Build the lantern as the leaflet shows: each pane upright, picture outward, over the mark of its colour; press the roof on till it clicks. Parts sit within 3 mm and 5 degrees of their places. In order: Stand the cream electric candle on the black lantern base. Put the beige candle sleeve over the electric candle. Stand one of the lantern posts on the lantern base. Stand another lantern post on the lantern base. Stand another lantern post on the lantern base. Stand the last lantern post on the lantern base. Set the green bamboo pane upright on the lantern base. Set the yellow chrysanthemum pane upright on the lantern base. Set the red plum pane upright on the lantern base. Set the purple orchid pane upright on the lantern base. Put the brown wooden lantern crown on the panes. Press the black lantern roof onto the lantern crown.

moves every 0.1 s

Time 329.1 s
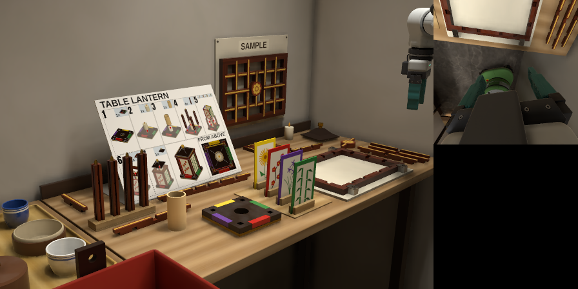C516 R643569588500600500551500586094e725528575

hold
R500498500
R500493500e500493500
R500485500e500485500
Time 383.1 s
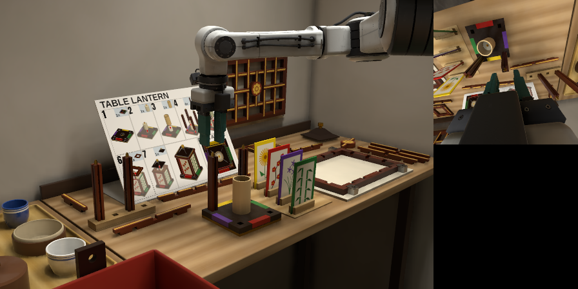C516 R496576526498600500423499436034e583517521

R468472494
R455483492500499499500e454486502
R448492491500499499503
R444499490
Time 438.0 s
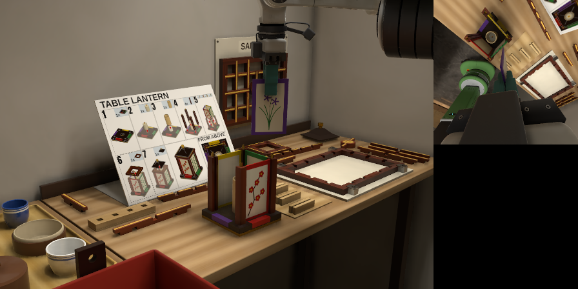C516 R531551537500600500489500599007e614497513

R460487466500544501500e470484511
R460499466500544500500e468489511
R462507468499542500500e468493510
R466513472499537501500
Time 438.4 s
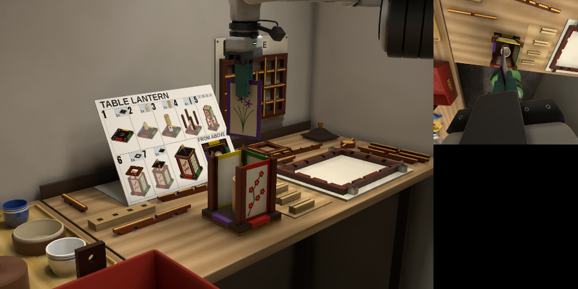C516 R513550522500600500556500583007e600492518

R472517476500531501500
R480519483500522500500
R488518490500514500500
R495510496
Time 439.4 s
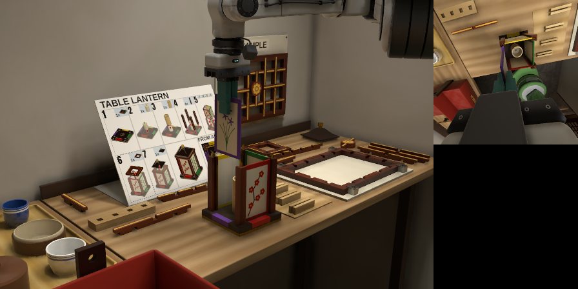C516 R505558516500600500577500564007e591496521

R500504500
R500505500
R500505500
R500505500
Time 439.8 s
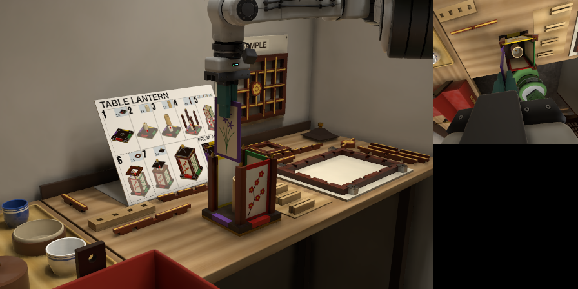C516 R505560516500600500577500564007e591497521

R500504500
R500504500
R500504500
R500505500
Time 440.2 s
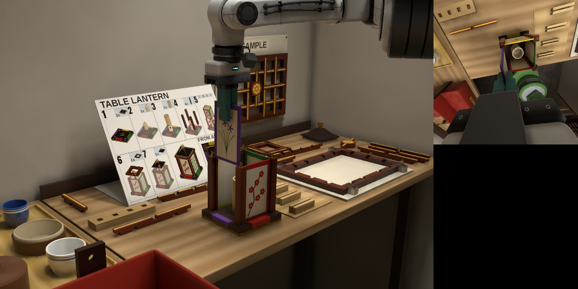C516 R505562516500600500577500564007e591499521

R500504500
hold
hold
hold
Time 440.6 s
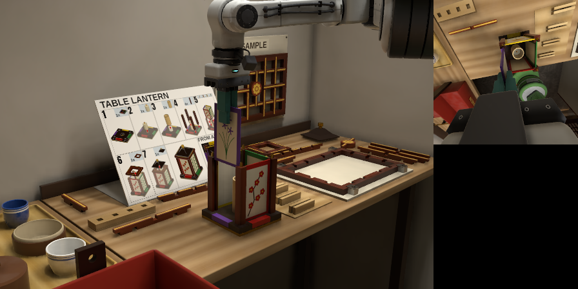C516 R505563516500600500577500564007e591499521

R500510500
R500522500e499511501
R500531500
R500534500
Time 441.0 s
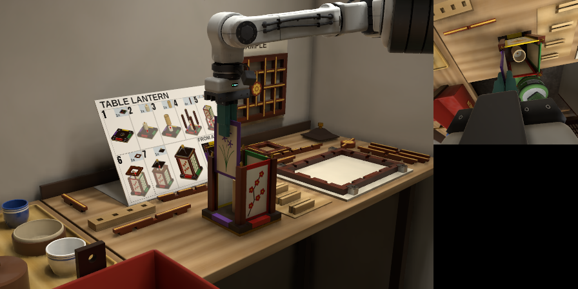C516 R505573516500600500577500564007e590503521

R500537499
R500536500
R500536500e500521498
R500534500e498518498
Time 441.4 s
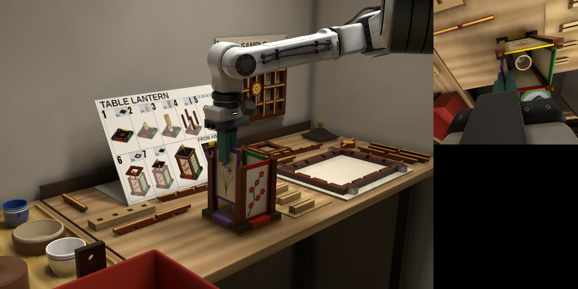C516 R505587516500600500577500564007e590514521

R500526499e499515498
R500517499e499509499
R500511500
R500508500
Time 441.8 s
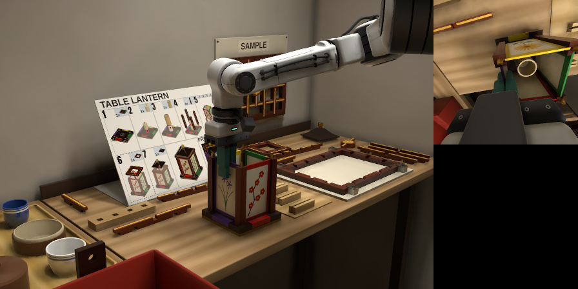C516 R505596516500600500577500564007e589518520

hold
hold
R501501500500500500517
hold
hold
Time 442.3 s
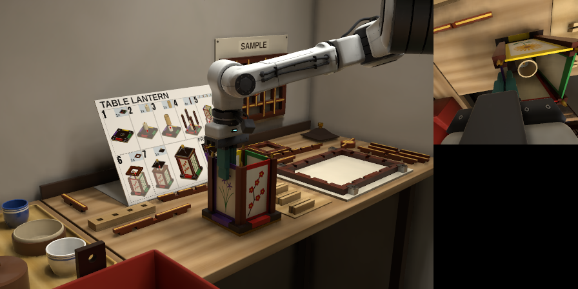C516 R505596516500600500577500564007e589519520

R500500500
hold
hold
hold
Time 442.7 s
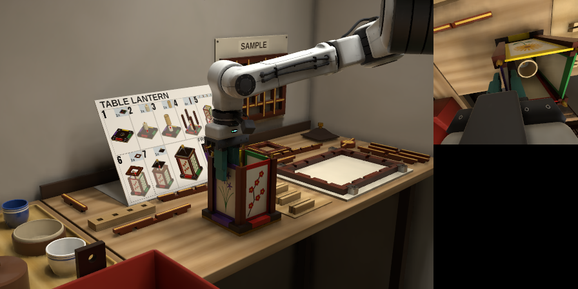C516 R505597516500600500577500564024e589519520

hold
R500488500
R500474500
R500462500
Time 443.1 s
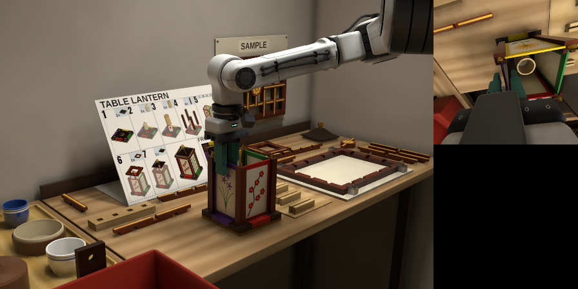C516 R505592516500600500577500564024e589516520

R500457500
R500462500e503475502
R501473500e503482501
R500487500e501490501
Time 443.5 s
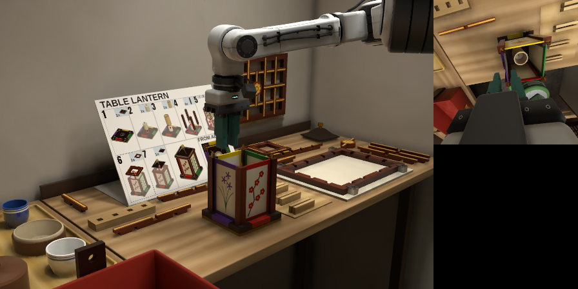C516 R505577516500600500577500564024e590507521

hold
R500499500
R500498500
hold
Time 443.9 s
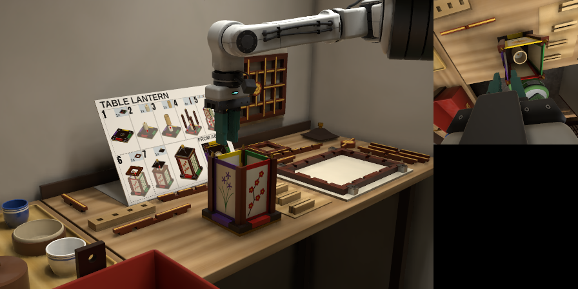C516 R505575516500600500577500564024e590506521

B500498498
B500493494
B501485488
B501477481
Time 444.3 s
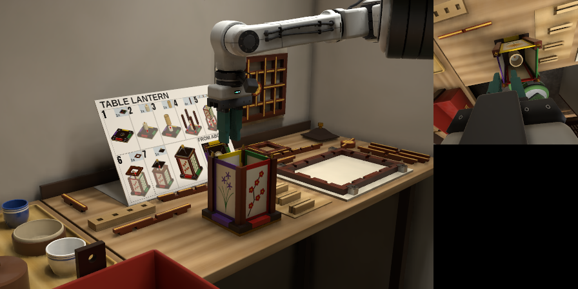C516 R507575522500600500578500563024e593506526

B501470475
B501464470
B500458465
B500453460
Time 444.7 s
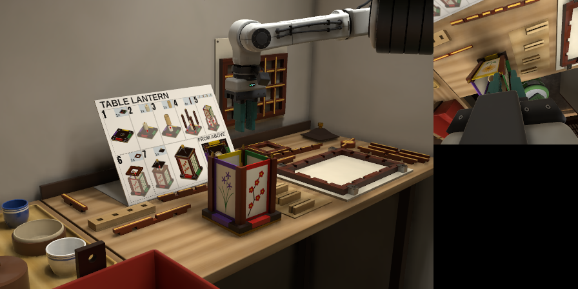C516 R517575546500600500583500556024e605506547

B501449457
B501446455
B500445454
B500445453
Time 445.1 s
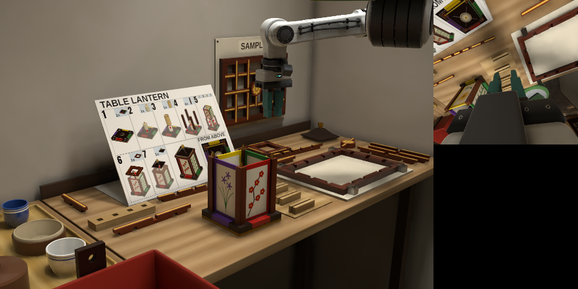C516 R540576586500600500589500545024e627506575

B500446454
B501448456
B501450459
B500454462
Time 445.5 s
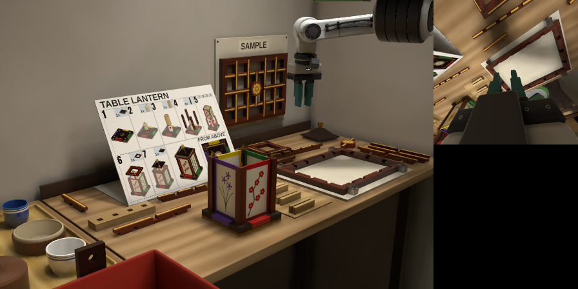C516 R572576628500600500595500531024e653506601

B500460466
B501467471
B501473477
B501480483
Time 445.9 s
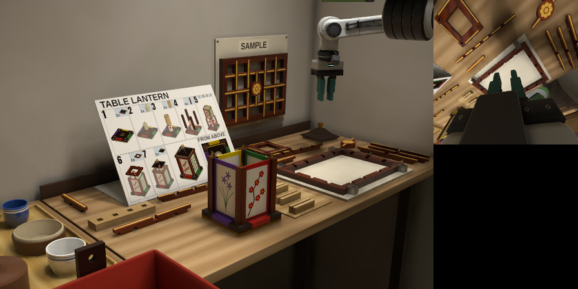C516 R593576650500600500598500522024e672506615

B500488490
hold
hold
hold
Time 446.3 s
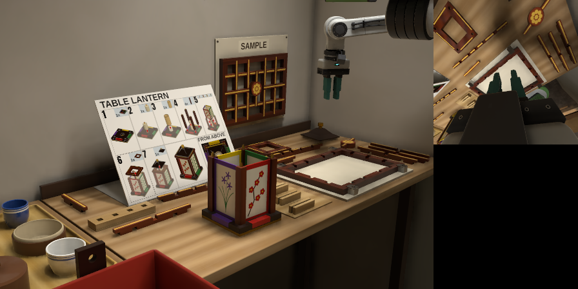C516 R598575654500600500598500520024e676506618

hold
hold
R498501500500500500503
R489506502500498500500
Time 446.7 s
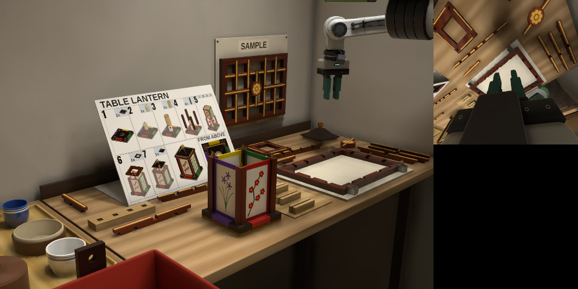C516 R598576654500600500598500520024e675506618

R477513505500495500506
R463521507500491500500
R454527509500489500505
R448531511500488500500e452518524
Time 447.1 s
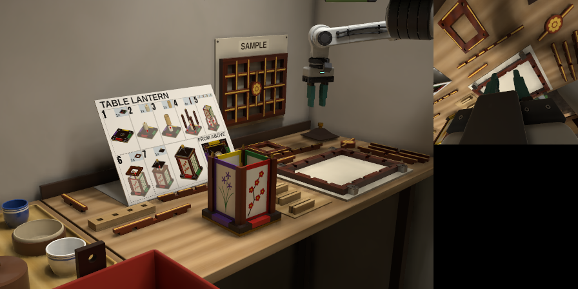C516 R583584657500600500595500531034e663513626

R446532511500488500505e447517522
R445531511501488500500e446518518
R446531511501488500505e446520513
R448530511501488501500e447519509
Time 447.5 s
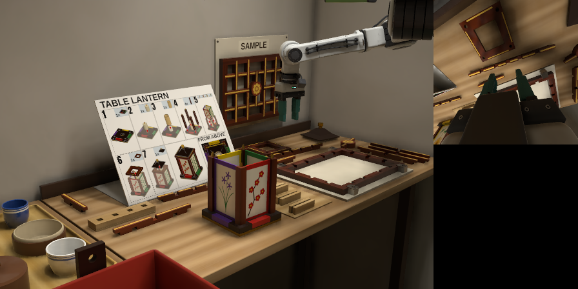C516 R561597662500600500588500547044e640520634

R451529510501489501503e449518505
R456528509500490500500e450516502
R461526508500491500500e455514499
R473523506501493500500
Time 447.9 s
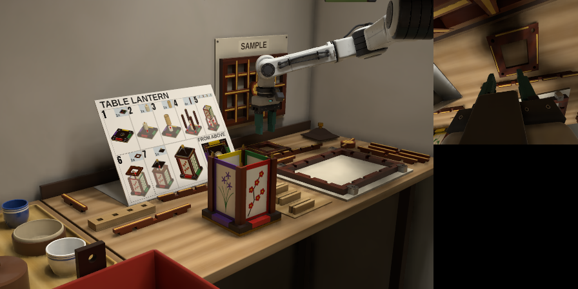C516 R542610666501600499580500560047e618527636

R485519503501496501500
R494511502
hold
hold
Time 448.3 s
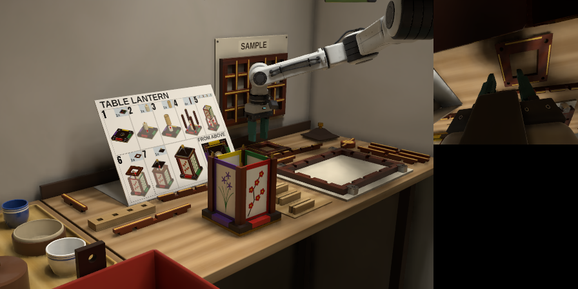C516 R538615667500600500578500563047e613530635

hold
hold
hold
R500499501
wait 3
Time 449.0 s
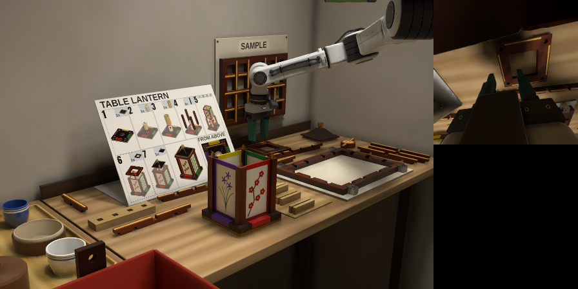C516 R538615667500600500578500563047e613530635

R500512500e493503497
R500524499
R500528499
R500525499
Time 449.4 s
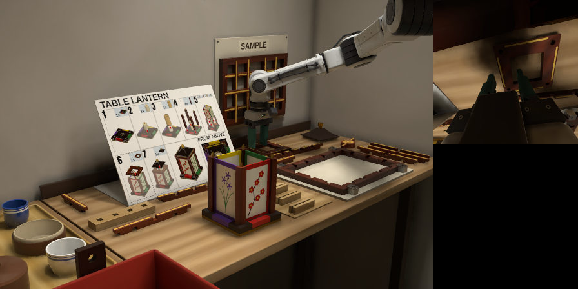C516 R538623667500600500578500563047e611534633

R500513501
hold
hold
R500500499500500499460
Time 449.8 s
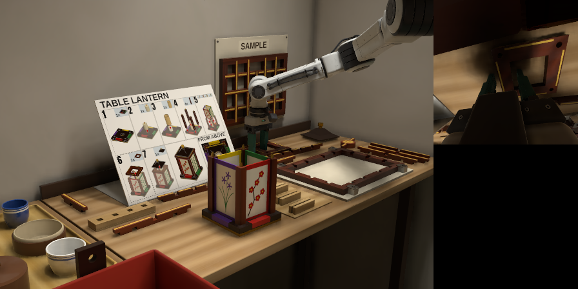C516 R538626667500600500578500563047e610536632

R500500499500500499460
R500499500500500500460
R500499500500500500460
R500499500500500500465
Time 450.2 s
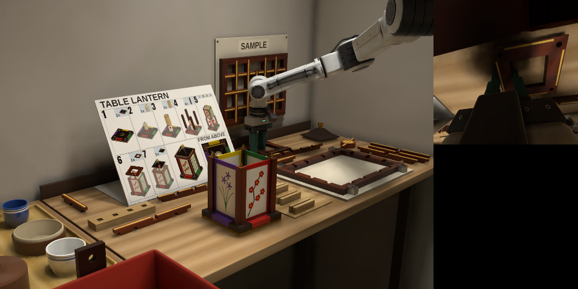C516 R538626667500600500578500563028e609536632

hold
hold
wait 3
R500488498
R499475495
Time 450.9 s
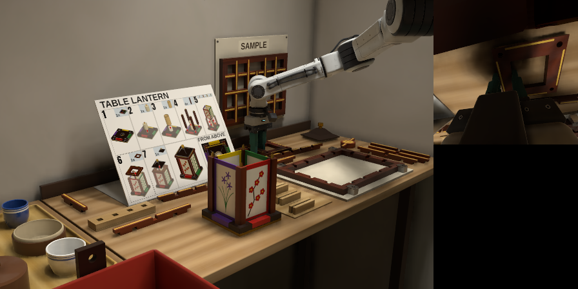C516 R538625666500600500578500563027e610535632

R497465484e512480508
R494463471e513479507
R492463461e510481506
R492464457e508486504
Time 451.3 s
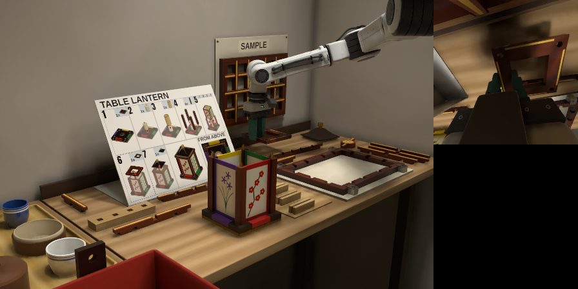C516 R536612658500600500578500563027e615527635

R491466452e503486504
R490466450e500487503
R489467447e495487503
R488468446e490488502
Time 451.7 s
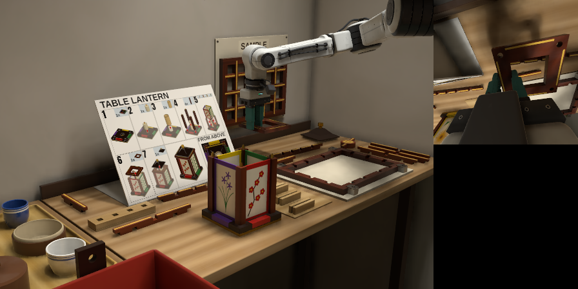C516 R531596635500600500578500563027e616522636

R488471444e484491501
R488472443e480492500
R488475442e475493499
R488476442e472493498
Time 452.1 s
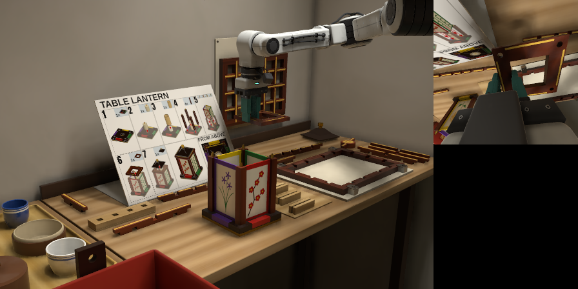C516 R526584611500600500578499563027e607518637

R488479441e467493496
R488481441499499500500e462493493
R487483440
R488486439
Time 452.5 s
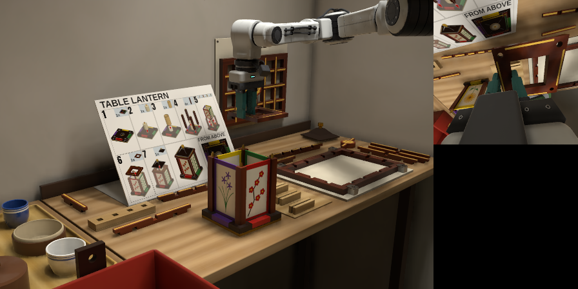C516 R520576587500600500577500563027e592516634

R488489439
R488491439e452499479
R487494438e450497475
R487497438
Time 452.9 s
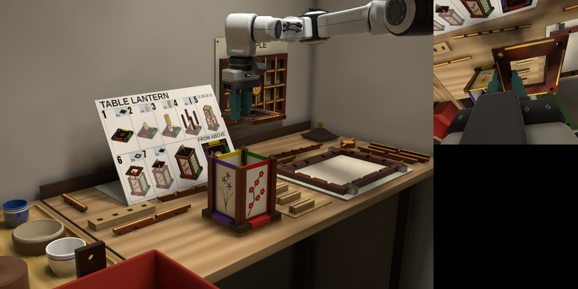C516 R515572561500600500577500563027e571515625

R487500439
R488501440
R489504443e460504462
R489507447e465505462
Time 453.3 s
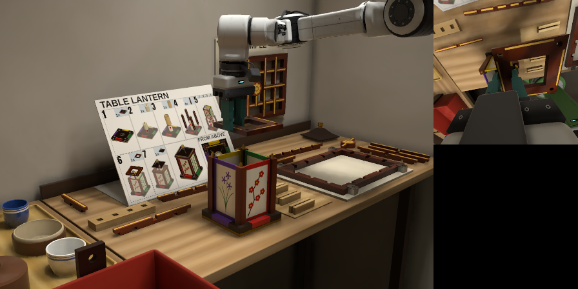C516 R509573535501600500577500563027e552517610

R490510453e471507464
R492511459e476506467
R494512471
R497513482500499501500
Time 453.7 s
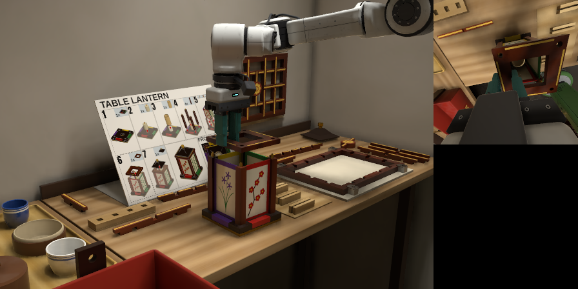C516 R505578518500600500577500563027e541520596

R499509492
hold
R500499500
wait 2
R501500500
